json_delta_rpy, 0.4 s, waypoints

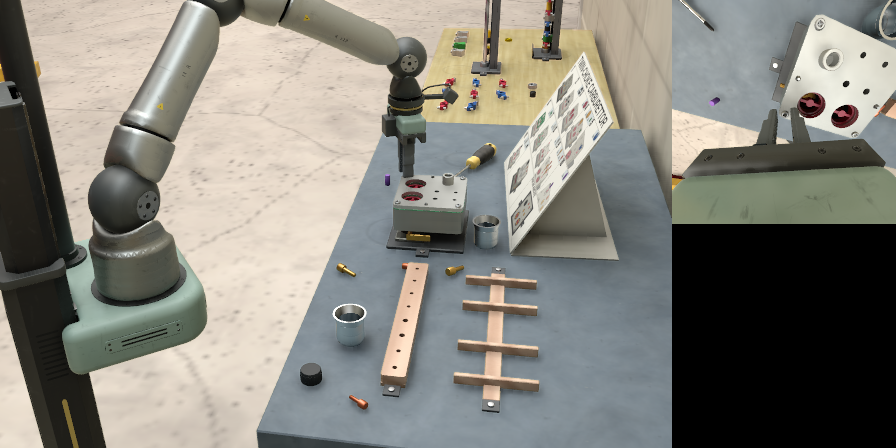R 591 10 103, 0 0 -100, -24 -97 0, 18. Base. Camera -150 -1234 746, 37 80 -47, 90 -44 -4

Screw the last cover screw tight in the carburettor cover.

{"arm": {"position": {"x": 0.3, "y": -0.8, "z": -0.8}, "rotation": {"roll": 0.2, "pitch": 0.1, "yaw": 20.8}}, "base": {"forward": -0.1, "left": -0.1, "turn_left": 0.0}}
